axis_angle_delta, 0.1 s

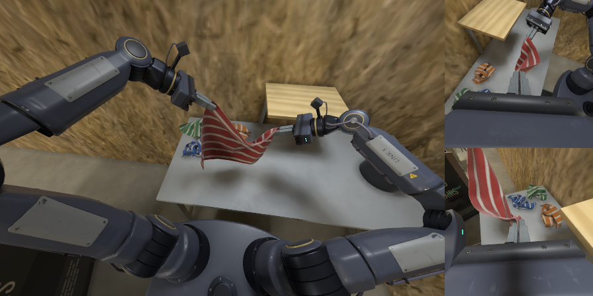R 474 -139 314, 23 82 -53, 97 -26 2, 2. L 430 100 442, 24 -73 -64, -95 -31 0, 2. Base. Head 8 52. Camera 46 10 728, 61 9 -79, 14 -99 0

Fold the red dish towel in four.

right position: -0.5 -1.1 1.6; rotation: -0.85 0.27 0.46 8.6; gripper: 0.0
left position: -1.0 0.9 -0.2; rotation: -0.01 0.03 -1.00 8.3; gripper: 0.0
base: 0.0 0.0 0.0
head: -0.2 0.0
